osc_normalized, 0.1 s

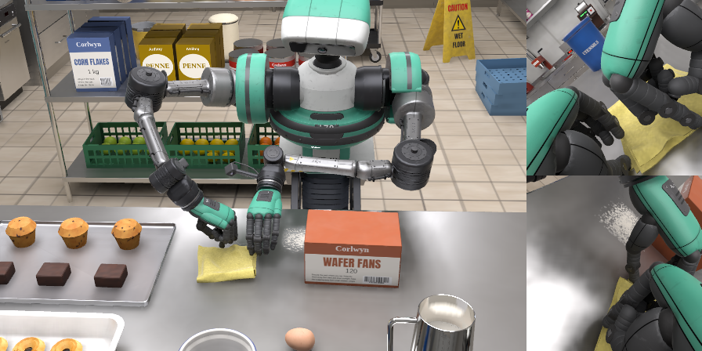R 488 -245 16, -1 -1 -100, -9 100 -1, 0, tips 21 44 80, 17 48 125, 6 44 74, -10 40 66, -23 38 60. L 508 -162 21, 40 -5 -92, -91 9 -40, 19, tips 15 -31 124, 21 -64 126, 4 -65 126, -13 -64 122, -27 -67 109. Camera 1702 -12 872, -87 -9 -48, -8 100 -4

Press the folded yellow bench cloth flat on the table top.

[0.000, 0.000, -0.003, 0.000, 0.000, 0.000, 0.99, 0.000, 0.000, 0.000, 0.000, 0.000, 0.000, 0.000, 0.000, 0.000, 0.000, 0.000, 0.000, 0.000, 0.000, 0.000, 0.000, 0.000, 0.000, 0.000, 0.000, 0.000, 0.55, 0.001, 0.009, 0.006, 0.000, 0.000, 0.000, 0.000, 0.000, 0.000, 0.000, 0.000, 0.000, 0.000, 0.000, 0.000]
